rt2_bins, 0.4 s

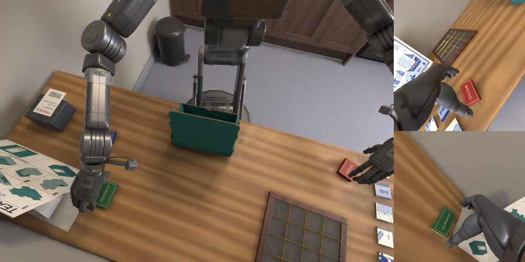R 631 -452 900, -6 -21 -98, 97 -26 0, 96, tips 15 -12 123, 21 105 124, 4 106 125, -13 107 122, -28 104 102. L 511 440 896, 0 0 -100, -77 63 0, 96, tips 15 12 123, 21 -106 124, 3 -106 125, -13 -107 122, -27 -102 103. Base. Camera 718 -138 1590, -41 0 -91, -3 100 1

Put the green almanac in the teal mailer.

0 129 127 127 128 128 127 0 128 128 128 128 128 128 128 128 128 128 128 128 128 128 128 128 130 128 128 128 128 1 128 128 128 128 128 128 128 128 128 128 128 128 128 128 128 128 128 128
